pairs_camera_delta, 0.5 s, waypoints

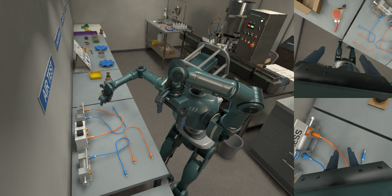R -360 43 1390, -41 57 71, 55 -47 69, 28. L 89 81 674, -5 82 58, -59 -49 64, 110. Base. Camera 952, 5 -81 -58

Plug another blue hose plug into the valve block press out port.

R: position x=+86 y=+27 z=+46 rotation rx=-1.9 ry=+22.7 rz=+15.8 | base forward=+0 left=+0 turn_left=+0.0
